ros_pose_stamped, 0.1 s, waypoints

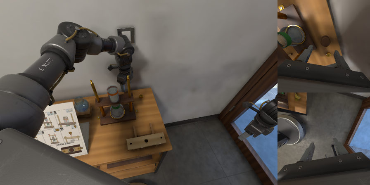R 562 -358 122, 0 0 -100, 84 -54 0, 62. L 636 310 131, 0 0 -100, 100 -5 0, 70. Base. Head 21 49. Camera 123 28 745, 61 23 -76, 36 -93 0
right_pose: {position: {x: 0.5619, y: -0.3584, z: 0.1224}, orientation: {x: 0.878, y: 0.478, z: 0.001, w: 0.002}}
right_gripper: {position: 0.0622}
left_pose: {position: {x: 0.6360, y: 0.3100, z: 0.1312}, orientation: {x: -0.724, y: -0.690, z: 0.003, w: 0.000}}
left_gripper: {position: 0.0704}
base: {forward: 0.0000, left: 0.0000, turn_left: 0.000}
head: {pan: 0.368, tilt: 0.862}

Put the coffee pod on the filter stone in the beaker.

right_pose: {position: {x: 0.5614, y: -0.3593, z: 0.1224}, orientation: {x: 0.878, y: 0.478, z: 0.000, w: 0.003}}
left_pose: {position: {x: 0.6435, y: 0.3128, z: 0.1060}, orientation: {x: -0.724, y: -0.689, z: -0.001, w: -0.002}}
head: {pan: 0.358, tilt: 0.863}
